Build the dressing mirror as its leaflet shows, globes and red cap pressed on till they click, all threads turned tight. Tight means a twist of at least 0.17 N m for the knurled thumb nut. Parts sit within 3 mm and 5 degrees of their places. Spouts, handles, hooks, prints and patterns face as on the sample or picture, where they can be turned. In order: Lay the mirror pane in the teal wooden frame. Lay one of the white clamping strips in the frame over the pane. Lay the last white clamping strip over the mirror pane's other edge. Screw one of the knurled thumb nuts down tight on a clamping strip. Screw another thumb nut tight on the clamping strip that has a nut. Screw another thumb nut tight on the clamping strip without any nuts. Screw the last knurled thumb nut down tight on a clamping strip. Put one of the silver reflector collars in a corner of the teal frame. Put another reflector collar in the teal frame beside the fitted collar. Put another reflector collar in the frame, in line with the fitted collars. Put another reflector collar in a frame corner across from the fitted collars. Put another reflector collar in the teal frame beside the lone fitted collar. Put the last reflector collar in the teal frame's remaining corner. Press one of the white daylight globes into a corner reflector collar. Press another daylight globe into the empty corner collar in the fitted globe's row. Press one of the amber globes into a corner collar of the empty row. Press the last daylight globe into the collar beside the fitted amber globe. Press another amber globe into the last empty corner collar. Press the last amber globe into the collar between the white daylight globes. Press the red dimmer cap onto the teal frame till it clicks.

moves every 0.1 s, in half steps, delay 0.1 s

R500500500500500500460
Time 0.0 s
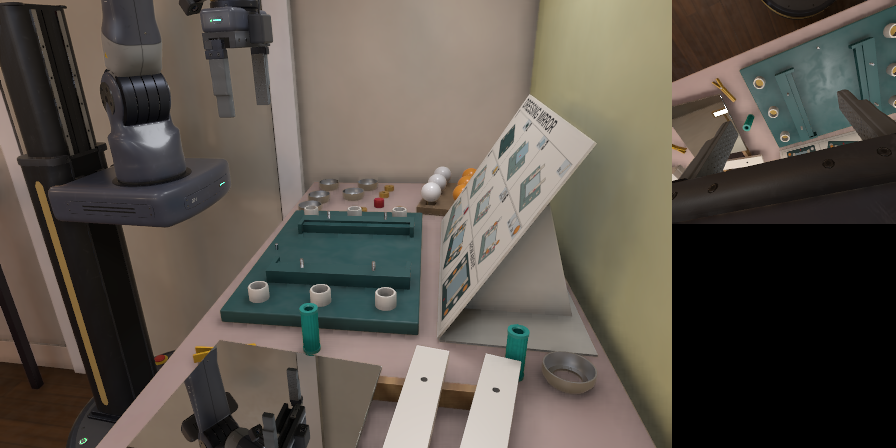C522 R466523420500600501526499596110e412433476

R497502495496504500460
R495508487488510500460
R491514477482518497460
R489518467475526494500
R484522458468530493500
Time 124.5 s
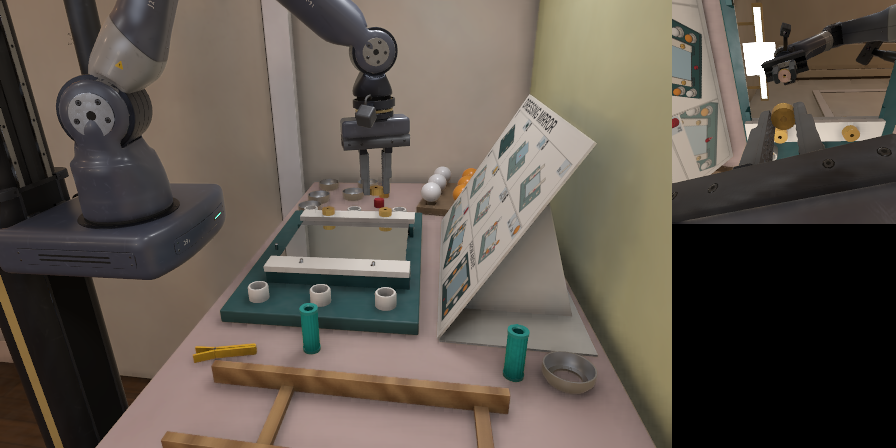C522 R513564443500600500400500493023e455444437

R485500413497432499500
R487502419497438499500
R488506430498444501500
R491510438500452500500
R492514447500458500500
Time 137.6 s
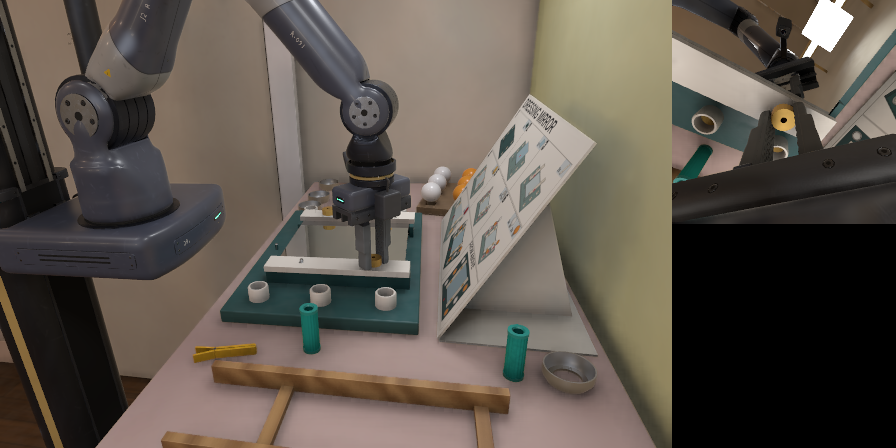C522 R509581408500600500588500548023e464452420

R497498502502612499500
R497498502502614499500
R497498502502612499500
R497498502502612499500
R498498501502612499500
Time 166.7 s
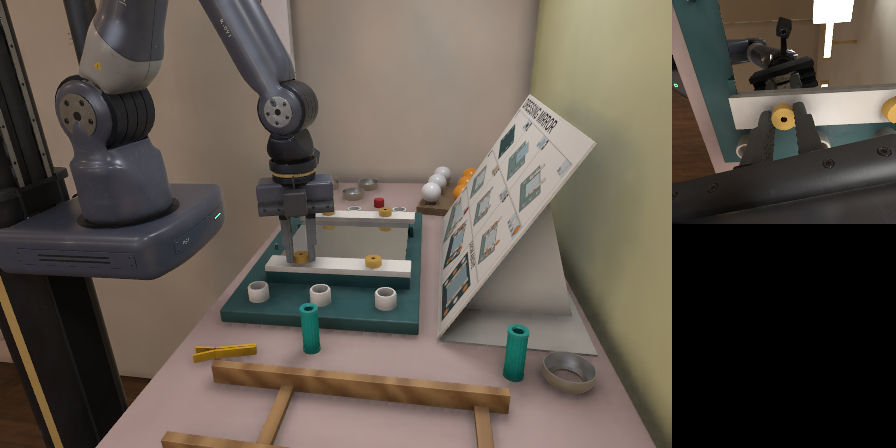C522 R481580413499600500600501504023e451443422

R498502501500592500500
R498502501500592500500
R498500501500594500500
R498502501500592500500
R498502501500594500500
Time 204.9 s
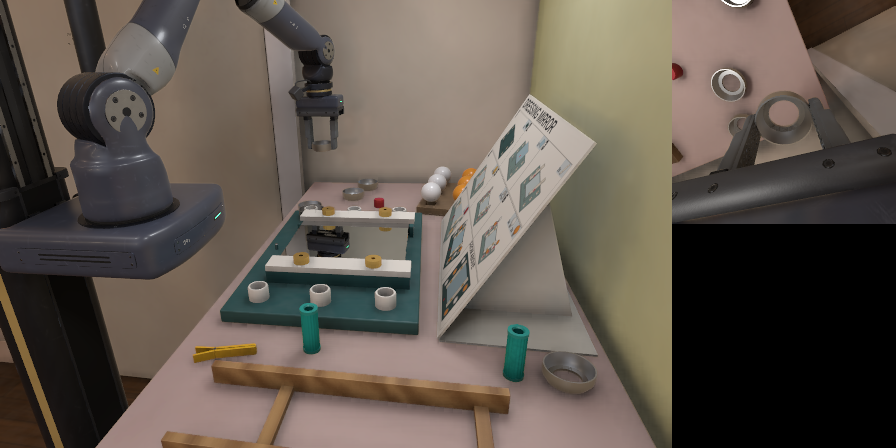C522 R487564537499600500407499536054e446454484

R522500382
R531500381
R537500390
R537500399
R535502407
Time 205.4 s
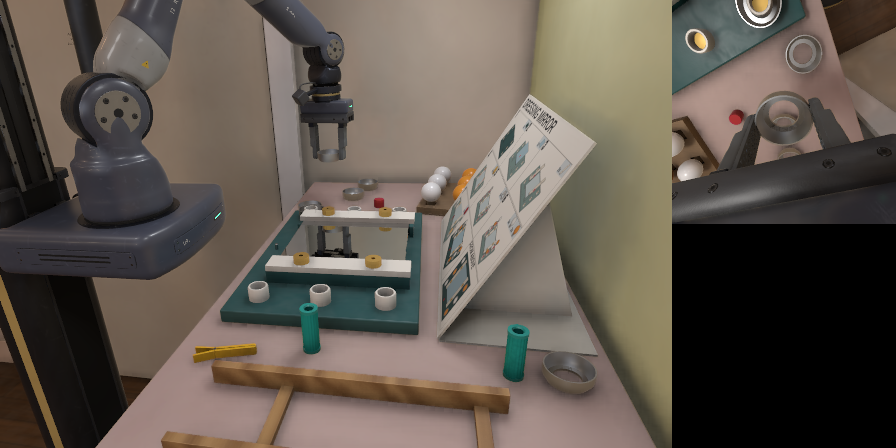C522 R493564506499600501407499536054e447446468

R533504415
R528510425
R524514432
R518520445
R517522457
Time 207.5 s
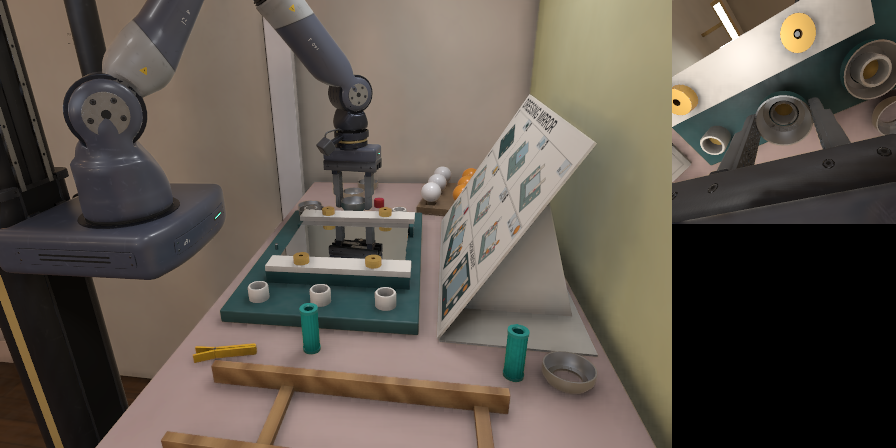C522 R504584479499600500407499536054e463454460

R499518498
R499508498
R499502498
hold
hold
R499498498500500500514
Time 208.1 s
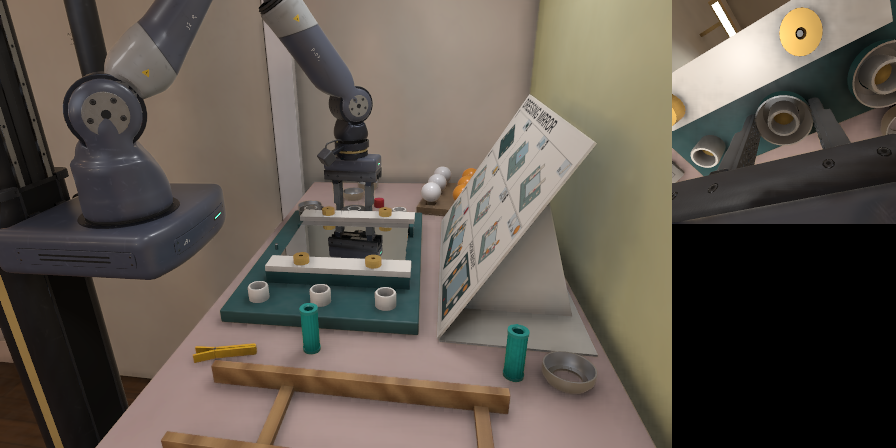C522 R504588479499600500407499536053e466456461

hold
hold
hold
R499488498
R499466498
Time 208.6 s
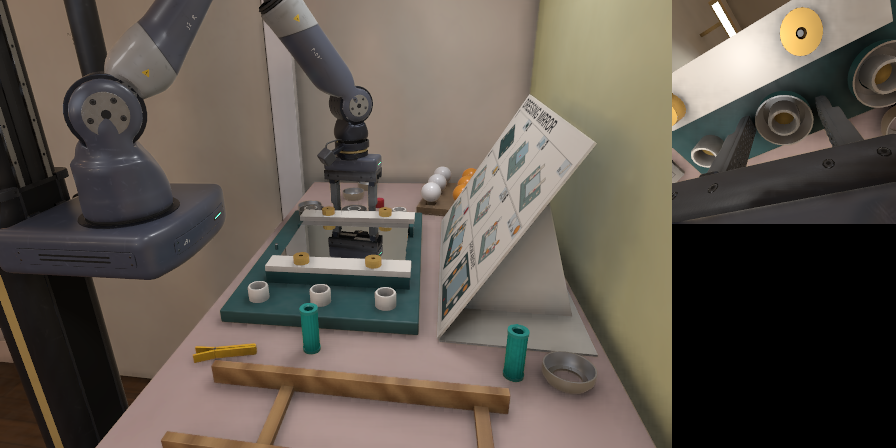C522 R504588479499600500407499536068e466456461

R496442505
R490426518500498500500
R484432547500494500500
R477458586500488500500
R483482612500484500500
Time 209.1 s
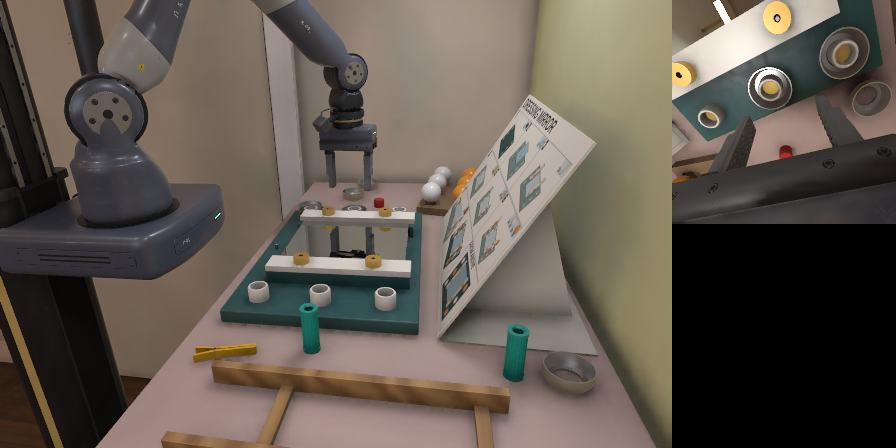C522 R502573486499600500406499533068e456449460

R502494620500482500500
R520498619500482500500
R530500613500484500500
R534500601502484499500
R534498592503486501500
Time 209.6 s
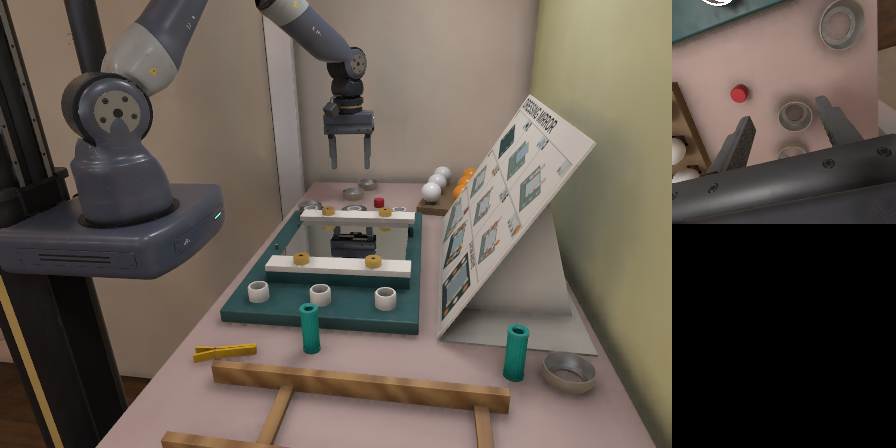C522 R505572518499600499402500518068e456456476

R532498581503488501500
R529500576502488499500
R525502565502490499500
R521504555502492499500
R518506545502492499500
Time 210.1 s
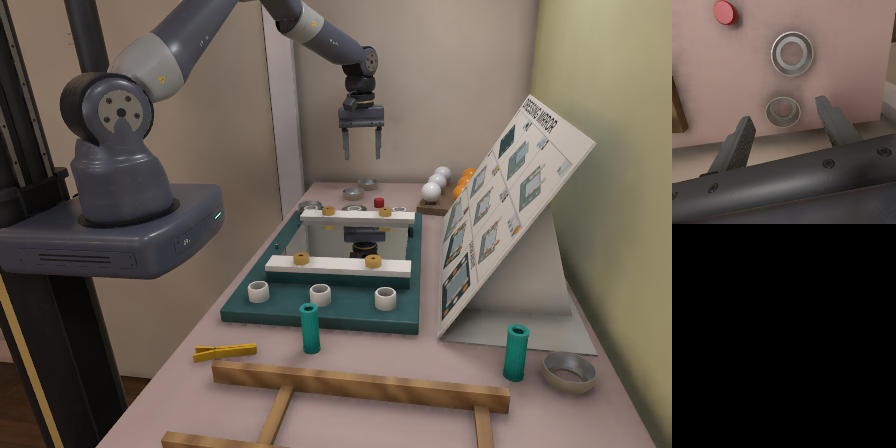C522 R512572537499600500400499508068e461469487

R514506536500494500500
R508508525500496500500
R504510514
R500506504
R500502500
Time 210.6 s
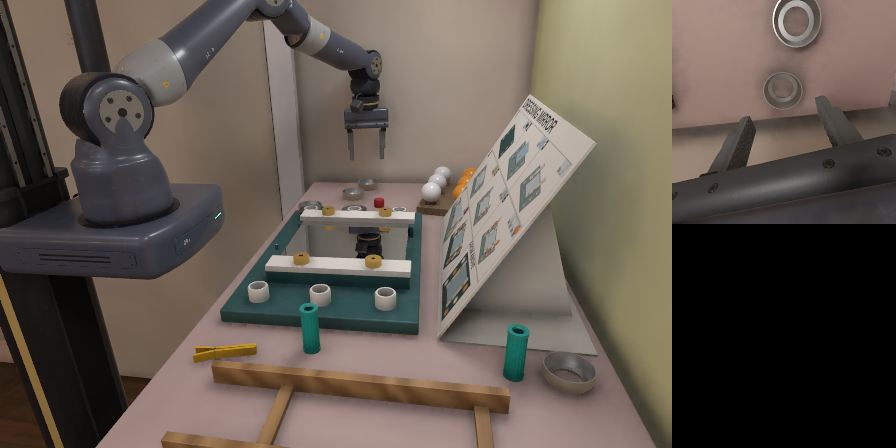C522 R516575547499600500400499503068e464477492

hold
hold
R497518495
R498538492
R499554494
R500558496
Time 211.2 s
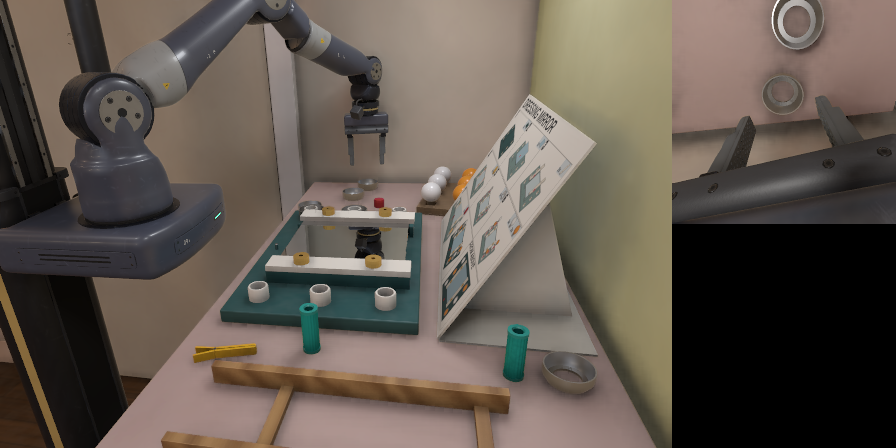C522 R516579546499600500400499503068e464479493

R499552498
R499542498
R497530499
R497520499
hold
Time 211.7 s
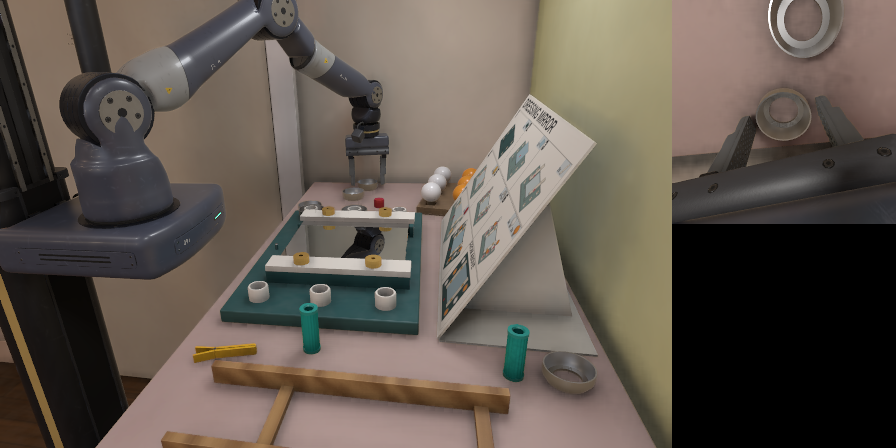C522 R516592546499600500400499503068e467486495

R499502498
hold
hold
R499498498500500500483
hold
hold
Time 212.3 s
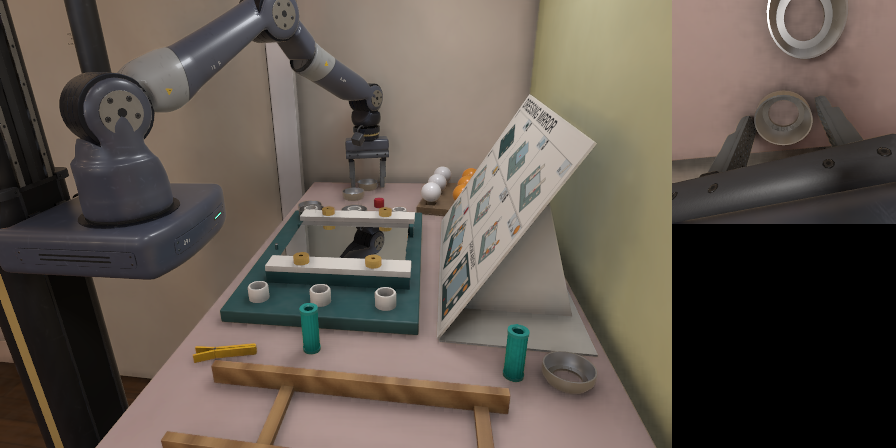C522 R516594546499600500400499503062e467487495

hold
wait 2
R499494498
R499476498
R499454498
R497432499
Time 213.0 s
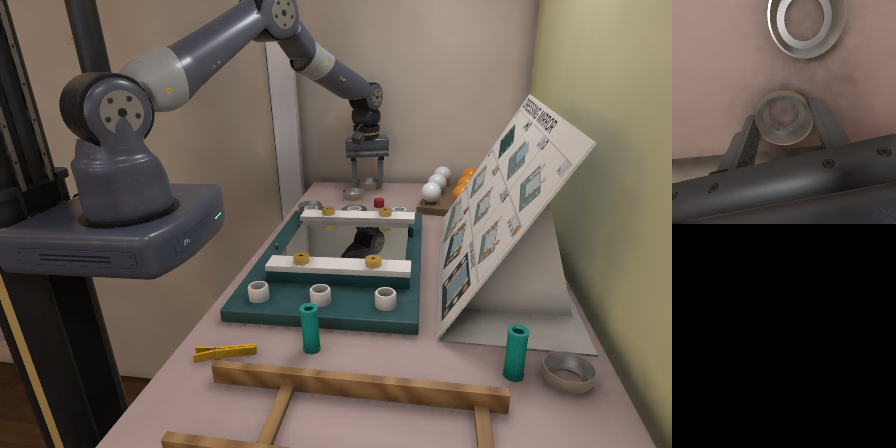C522 R516592546499600500400499503054e467486495

R496416498
R494398490
R491394473500504500500
R480422440500512500500
R474460406500518500500
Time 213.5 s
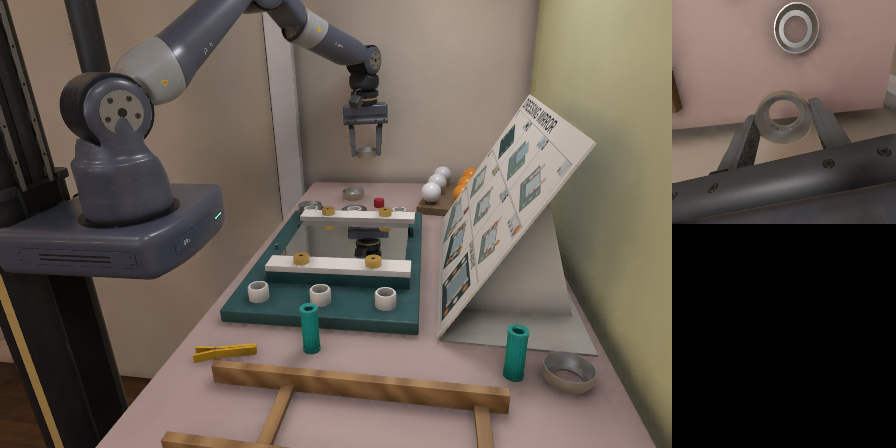C522 R515569543500600500400499504054e462472489

R485484385500522500500
R502494378498524501500
R517500380498524501500
R526500384500524500500
R531498388500524500500
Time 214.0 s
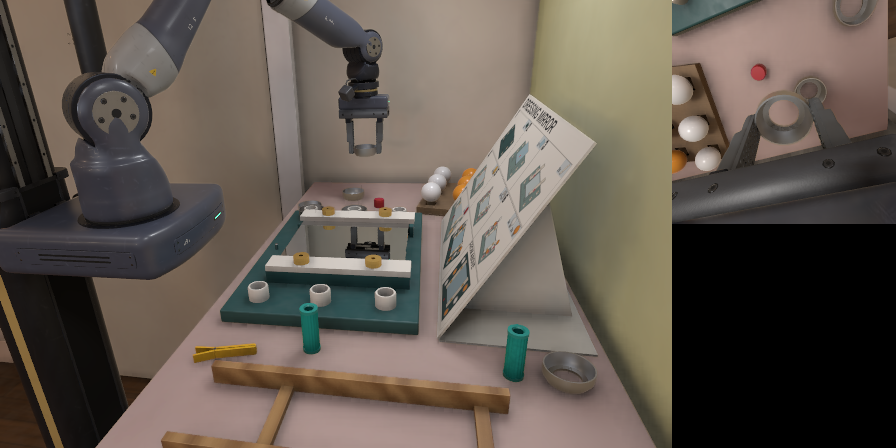C522 R514564515499600500403499524054e459456473

R532498397498522501500
R531502407497520499500
R528506414499518498500
R525510425500516500500
R521512434500514500500
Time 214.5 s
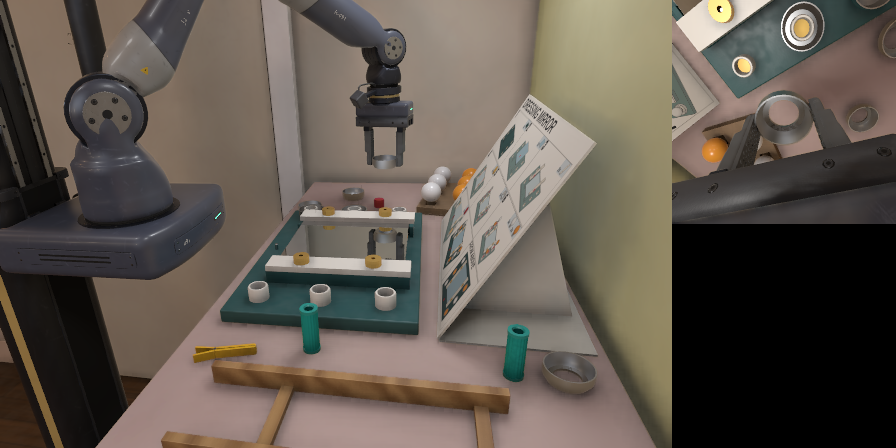C522 R522564490499600500409499542054e462453460

R517518446499512498500
R513522455499510498500
R507526473
R503528486500502500500
R501522495
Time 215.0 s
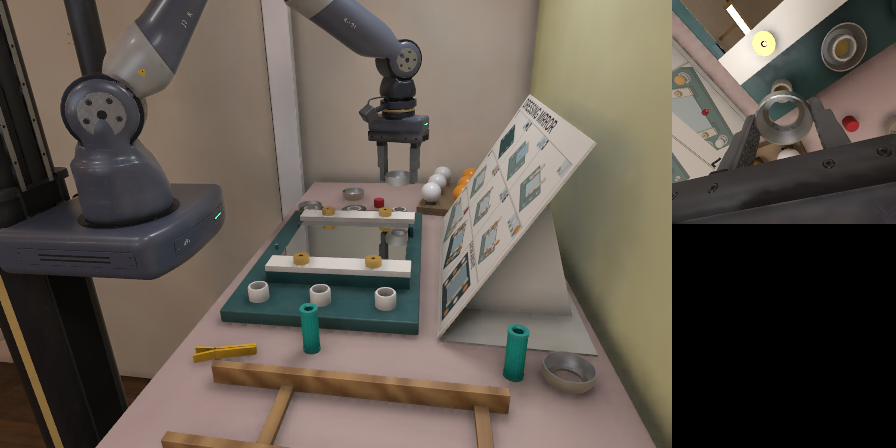C522 R528570475500600500414500552054e467455455

R499514498
hold
hold
hold
hold
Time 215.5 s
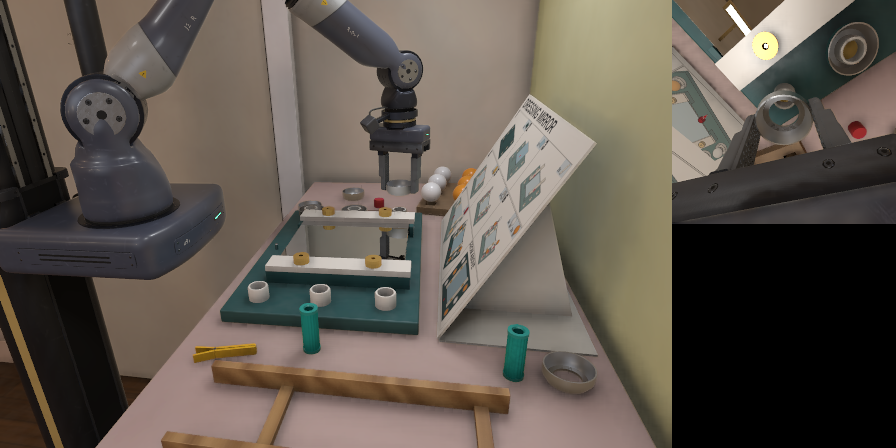C522 R528574474500600500415500552054e469457455

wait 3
R497518499
R497538499
R497544499
R497538499
R497530499
R497526499
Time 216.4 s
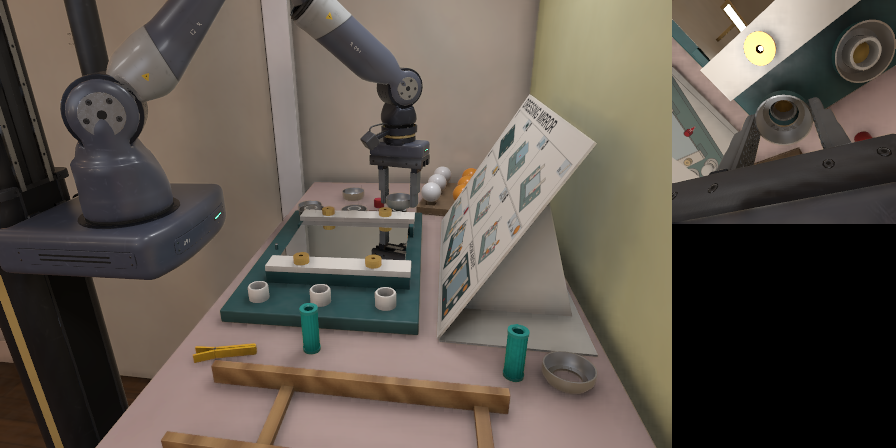C522 R528581475499600500415499552054e473462456

R497524499
R499520498
R499510498
hold
R497498499
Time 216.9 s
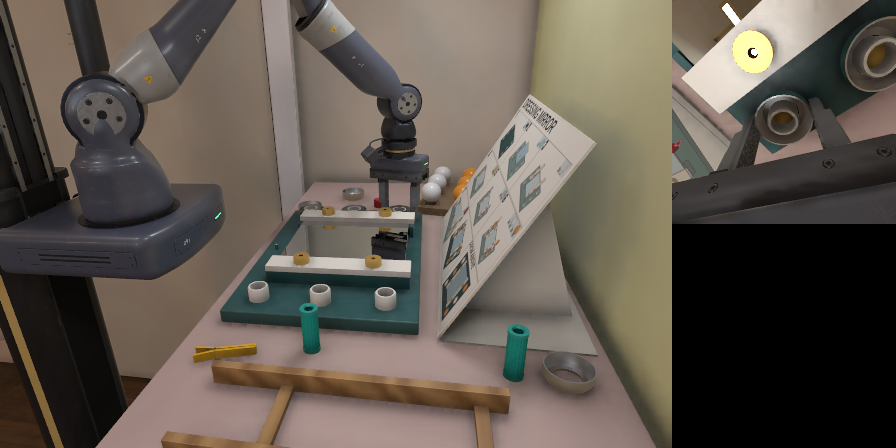C522 R528588475499600500415500552054e476465457

hold
R497498499500500500513
hold
hold
R499498498
R499494498
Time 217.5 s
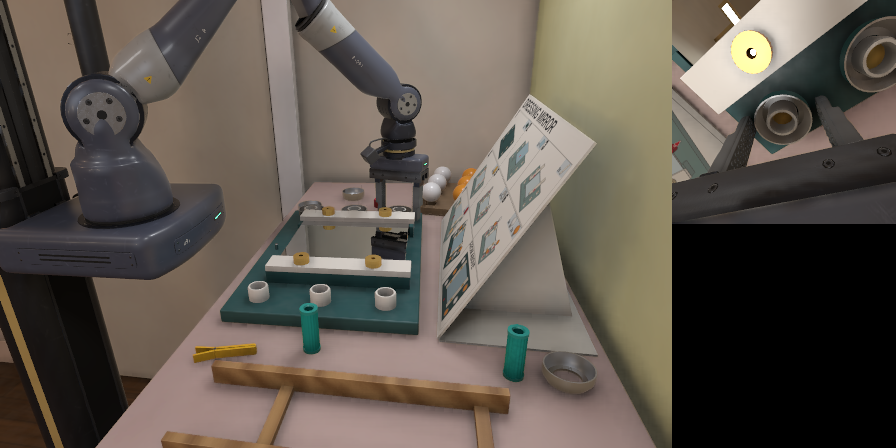C522 R527588475499600500415500552067e475465457

R499476498
R496454500
R482434509
R466426521
R443446548
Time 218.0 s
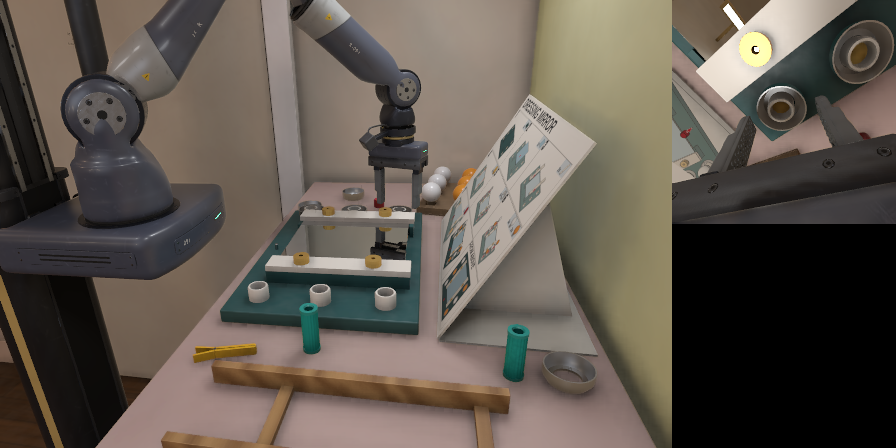C522 R527582475499600500415500552067e471460457

R427478576
R435494597
R456498606
R472498605
R480500596
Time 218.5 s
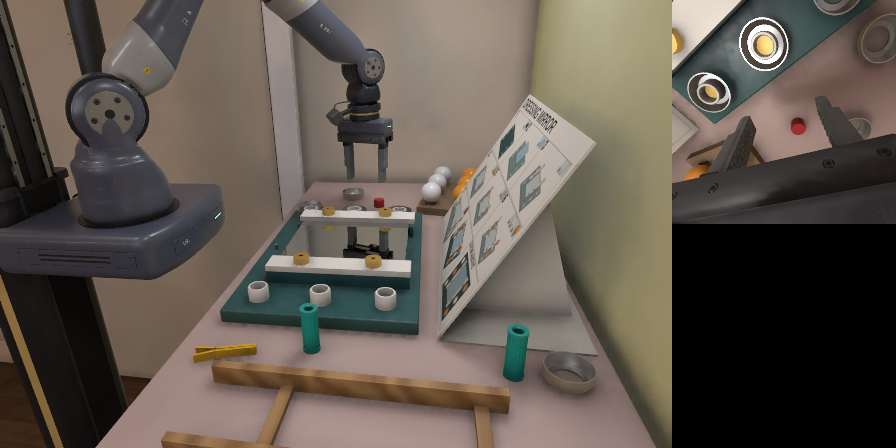C522 R511573497500600500415500552067e460454466

R483500585
R485500576
R490500564
R489502556
R490502546
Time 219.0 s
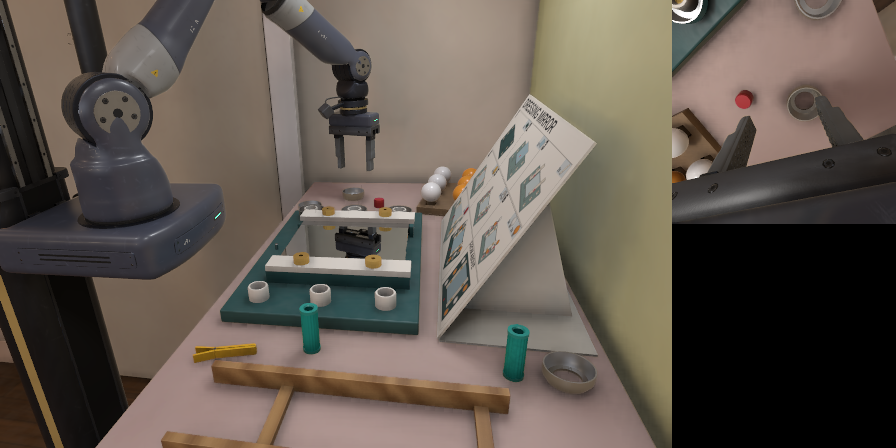C522 R507573519499600499415500552067e458459478

R494504536
R496506524
R497508511
hold
hold
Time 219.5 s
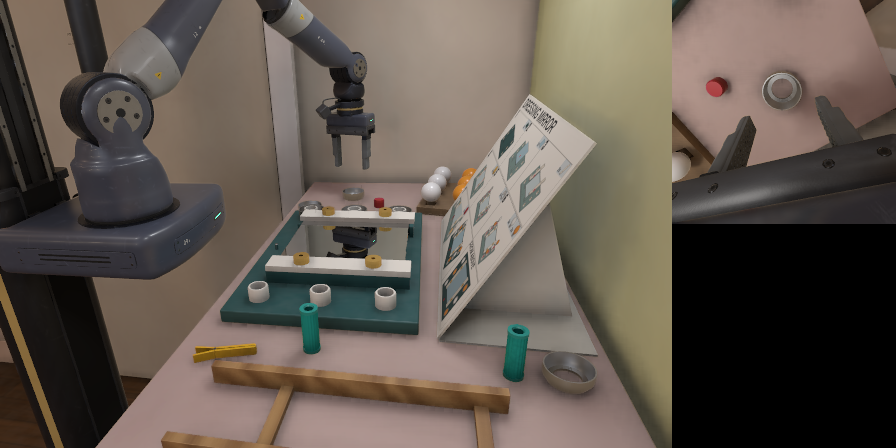C522 R505575528499600499415500552067e458462483

hold
R500518496
R499538494
R499554494
R499558494
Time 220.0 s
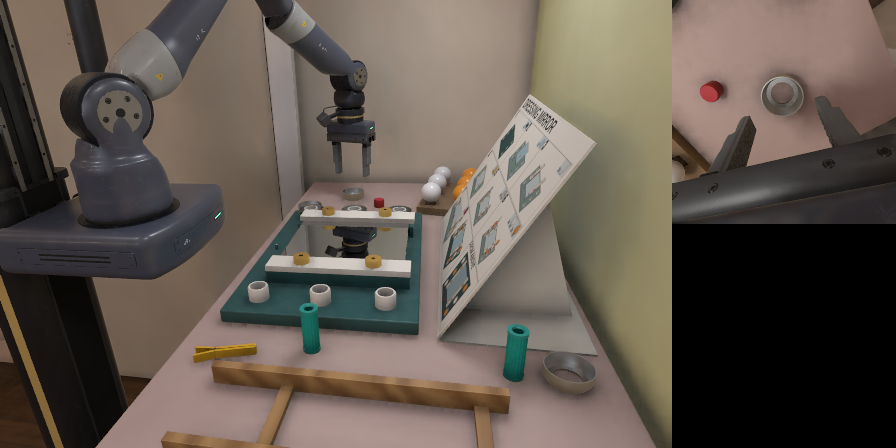C522 R505581527499600500415500552067e459464484

R500554496
R499544498
R499530498502500499500
R497518499
R499508498
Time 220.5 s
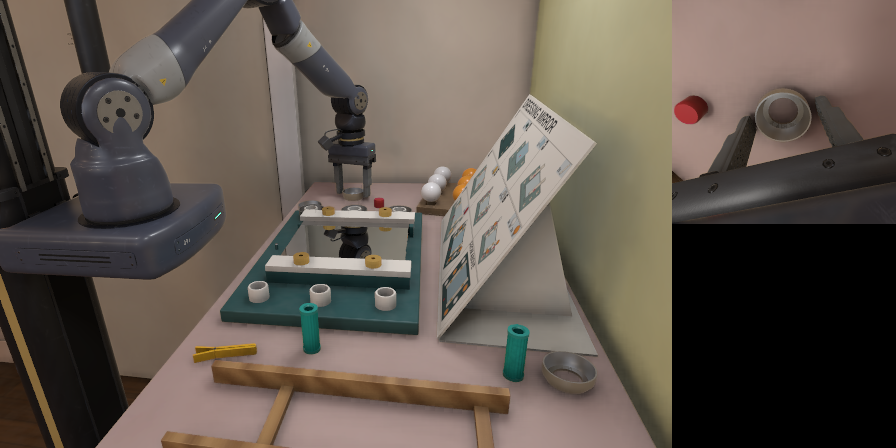C522 R505593527500600500415500552067e464471487

R499502498
hold
hold
R497498499500500500484
hold
hold
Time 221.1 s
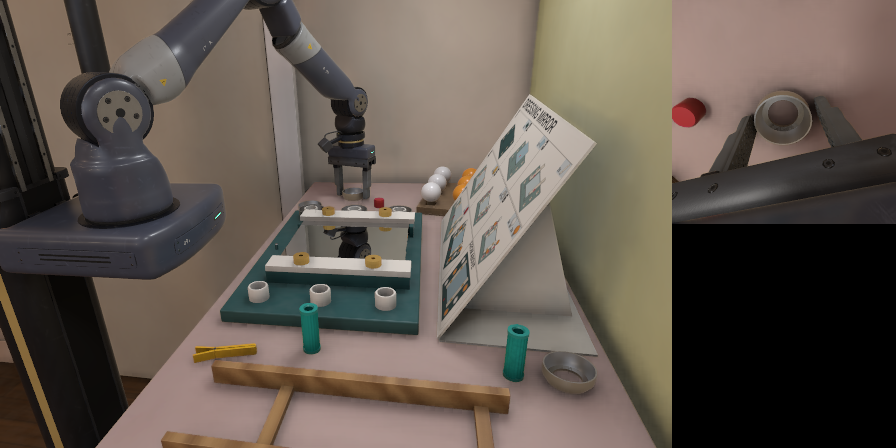C522 R505593527500600500415500552061e464472488

hold
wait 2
R499486498500500500496
R499466498
R499440498
R499416498
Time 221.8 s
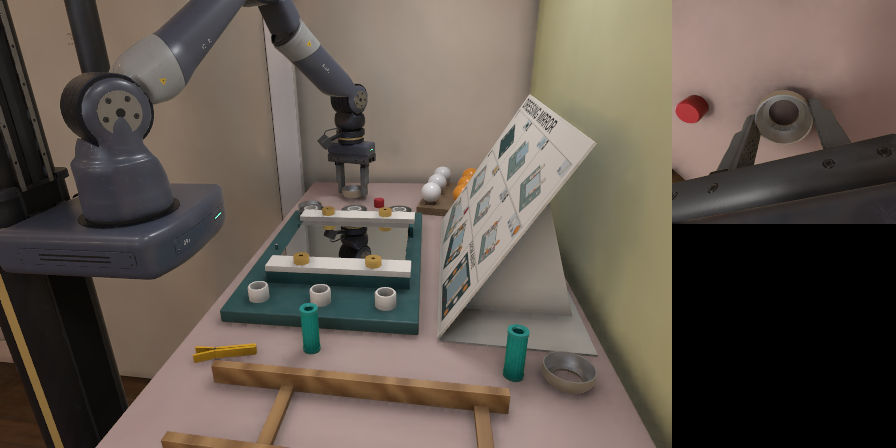C522 R505590527500600500415500552054e463470487

R493398497
R484386496
R463406478
R439450445
R433484414
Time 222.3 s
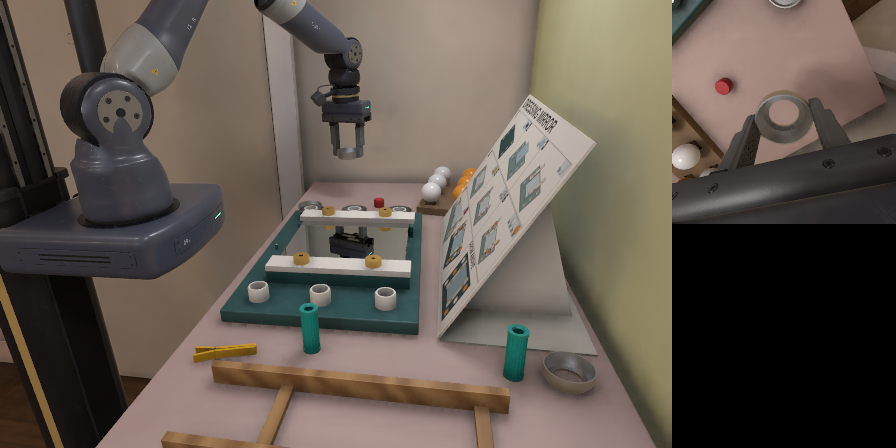C522 R502565525500600500415500552054e453455478

R445498393
R456500380
R461500376
R466500376
R467500375
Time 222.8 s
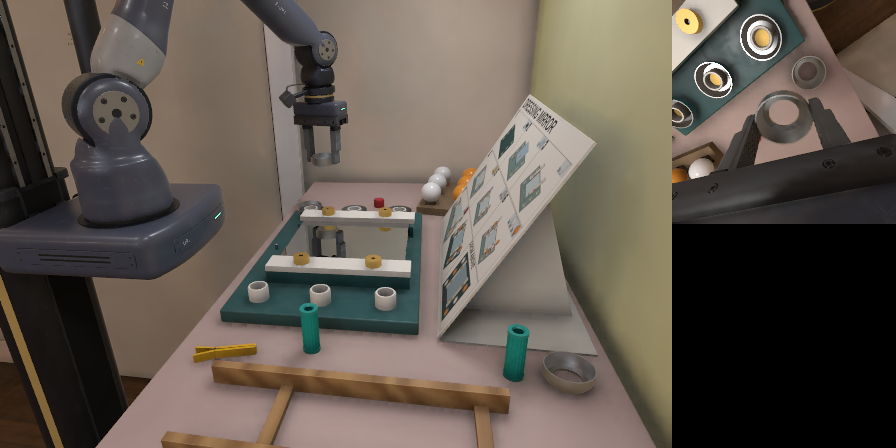C522 R488563497500600501415499552054e443442462

R468500372
R468498377
R469498374
R469500374
R471500373
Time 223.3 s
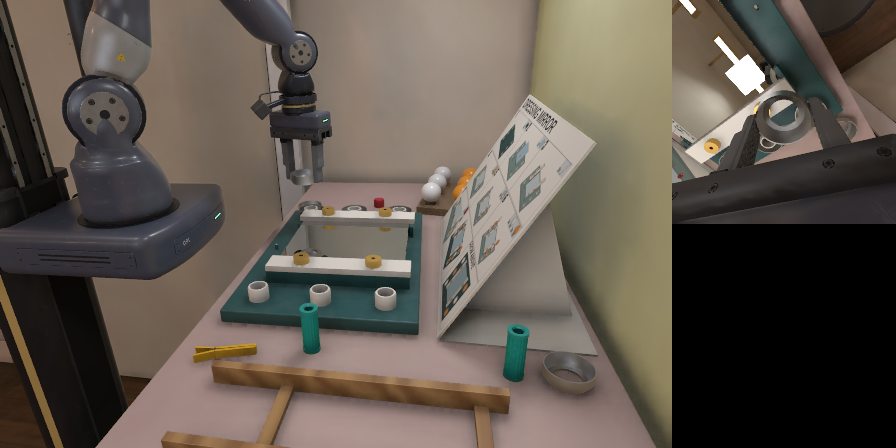C522 R479563463500600501415499552054e435435446

R471500373
R469500374
R470500380
R474500390
R476502398496500500500
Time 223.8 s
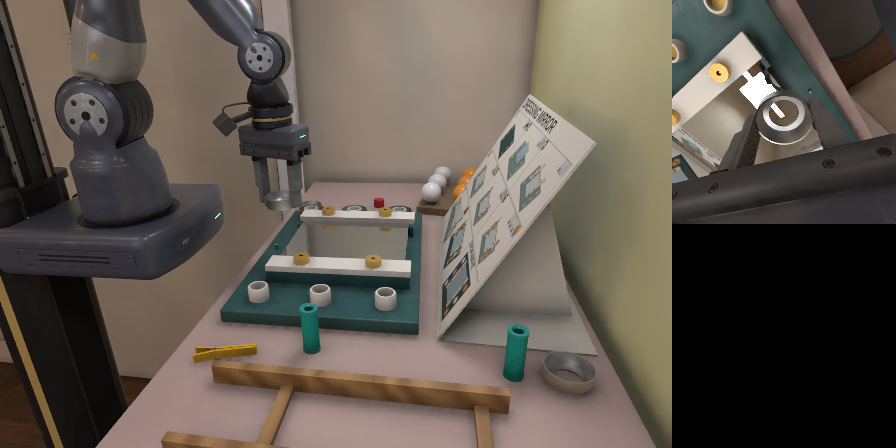C522 R471564431500600502415499552054e428433434

R479506406
R481510418
R485514428
R487520440
R493524453
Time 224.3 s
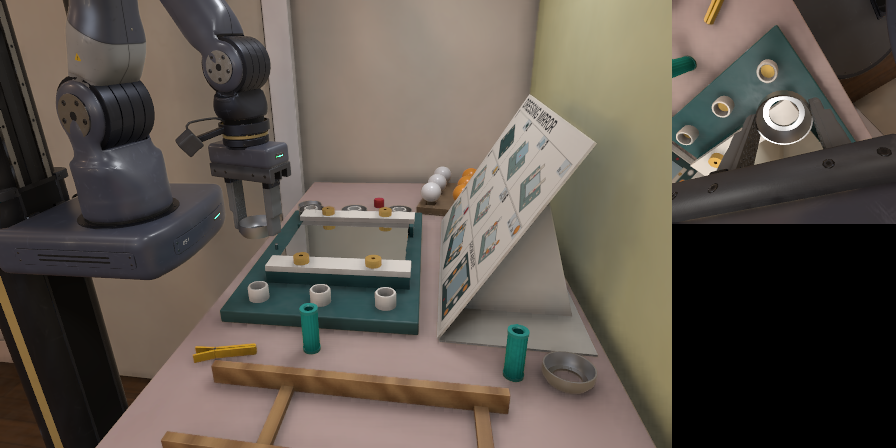C522 R466566408500600501415500552054e428433425

R494528471
R498528485
R500520496
R500512500
hold
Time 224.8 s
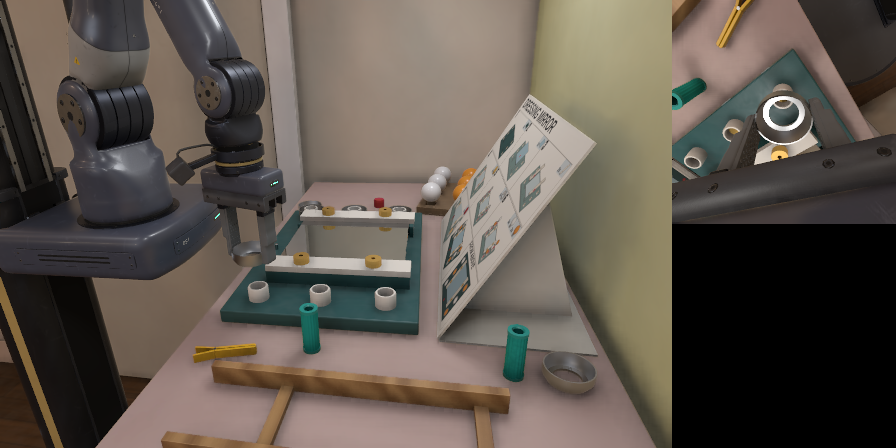C522 R465572401500600500415500552054e435436418

hold
hold
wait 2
R502500499
hold
hold
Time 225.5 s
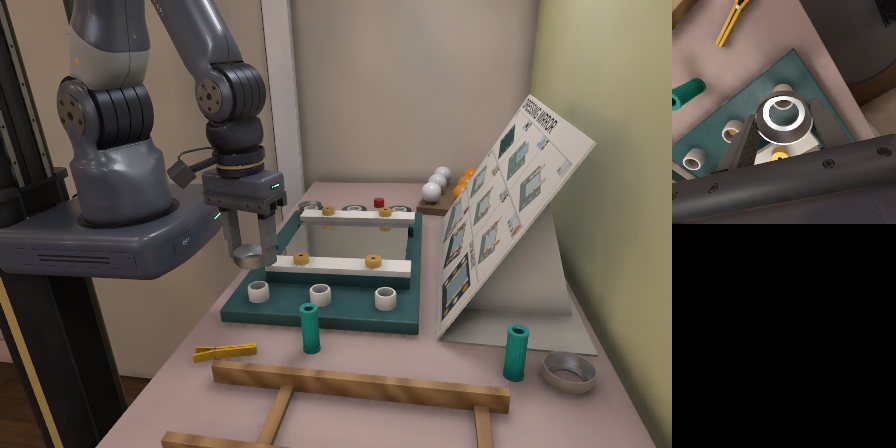C522 R465573401500600500415500552054e436437418

R498500501
hold
R500504500
R502520499
R503538501
R503544501
R501542502
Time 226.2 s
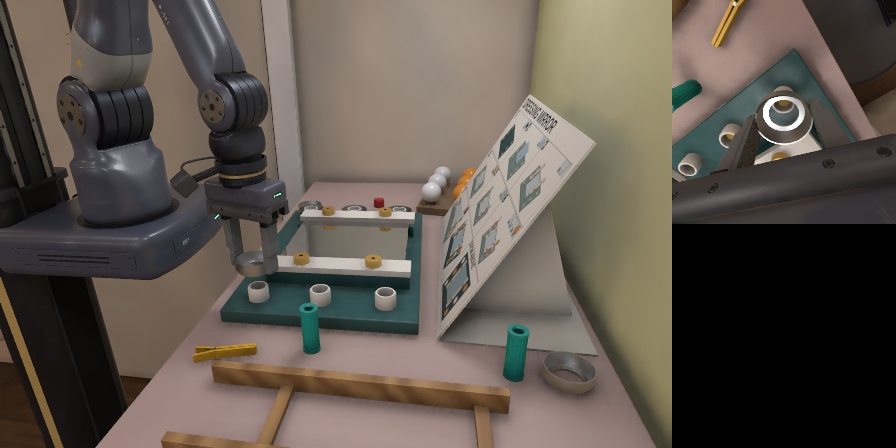C522 R465577401500600500415500552054e441439415

R500534500
R500528500
R500526500
R500522500
hold
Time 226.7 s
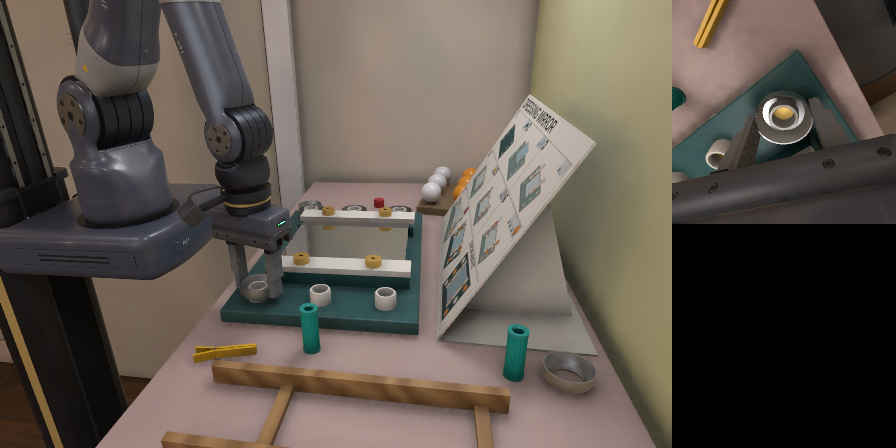C522 R466586401500600500415500552054e450445410

R498502501
hold
hold
R500500500
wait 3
R500500500500500500513
hold
hold
